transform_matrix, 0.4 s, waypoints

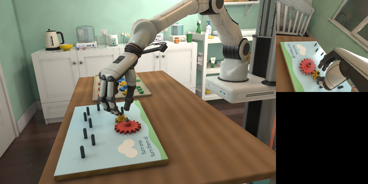R 767 407 69, 4 6 -100, 86 51 6, 31, tips 21 40 177, 34 92 178, 9 93 178, -14 58 92, -31 56 83. Base. Camera 813 1089 348, -15 -94 -31, -98 18 -5
matrix: -0.512 0.858 0.037 0.767 0.858 0.509 0.061 0.407 0.033 0.063 -0.997 0.069; gripper: 0.031; thumb: 0.021 0.040 0.177; index: 0.034 0.092 0.178; middle: 0.009 0.093 0.178; ring: -0.014 0.058 0.092; little: -0.031 0.056 0.083
base: 0.000 0.000 0.000

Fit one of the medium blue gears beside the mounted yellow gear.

matrix: -0.447 0.894 0.034 0.761 0.894 0.445 0.052 0.323 0.032 0.054 -0.998 0.092; gripper: 0.030; ring: -0.014 0.057 0.094; little: -0.030 0.056 0.085
